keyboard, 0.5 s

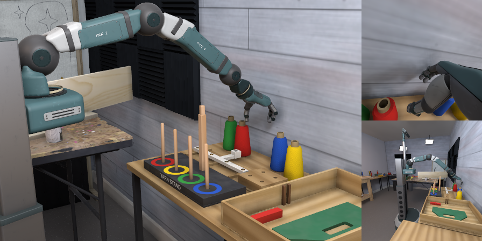R 275 449 1665, 0 91 41, 100 0 -1, 66, tips 15 6 124, 23 87 125, 7 88 125. Base. Camera 612, -1 26 97, 100 3 0

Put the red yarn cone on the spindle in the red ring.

> a17 w6 k7 q10 l3
